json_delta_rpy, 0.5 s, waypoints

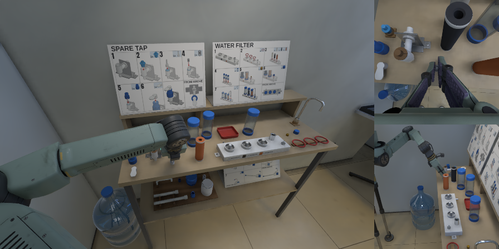R 685 -67 62, 50 1 -87, 1 -100 0, 6. Base. Camera 242 -22 518, 80 -20 -57, -25 -97 0

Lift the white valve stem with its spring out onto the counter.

{"arm": {"position": {"x": -0.2, "y": 0.1, "z": -8.3}, "rotation": {"roll": -0.1, "pitch": 0.0, "yaw": -0.3}, "grip": 0.22}, "base": {"forward": 0.2, "left": 0.0, "turn_left": 0.0}}
